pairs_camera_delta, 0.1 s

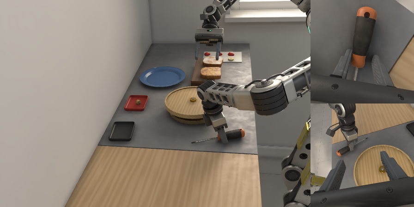R 206 -188 1457, -16 91 -39, -96 -6 26, 70. L 250 123 1360, 33 80 50, 11 49 -86, 40. Base. Camera 1686, -7 -86 -50

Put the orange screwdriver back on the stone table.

R: position x=+0 y=+0 z=+0 | L: position x=-2 y=-9 z=-6 rotation rx=+0.0 ry=-0.1 rz=+0.1 | base forward=+0 left=+0 turn_left=+0.0
